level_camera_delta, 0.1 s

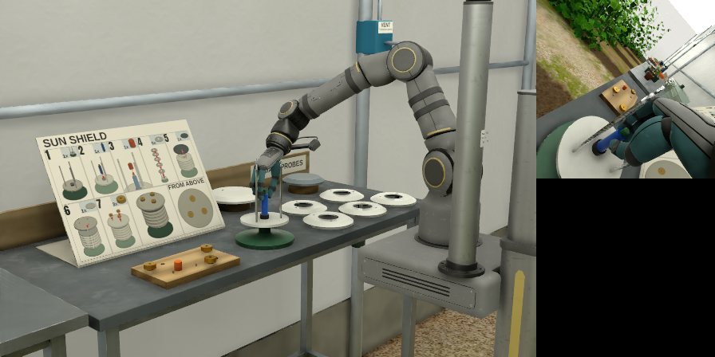R -7 401 1599, -7 99 -10, -64 -12 -76, 12, tips 16 28 103, 17 57 107, 3 48 104. Base. Camera 1355, 0 22 98, 100 0 0

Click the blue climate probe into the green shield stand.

R500500500500500500514t498494501i500503499m500512500 B500500500
